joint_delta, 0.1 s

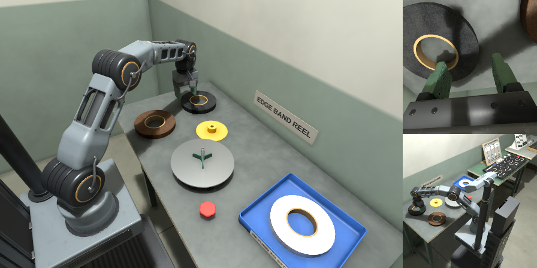R joints -28 40 66 0 75 -59, 554 264 897, -1 0 -100, -100 5 1, 66. Torso joints 359. Base. Camera 136 -482 1421, 42 61 -67, 84 -55 2

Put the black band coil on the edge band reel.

R500501506502491499500 B500500500
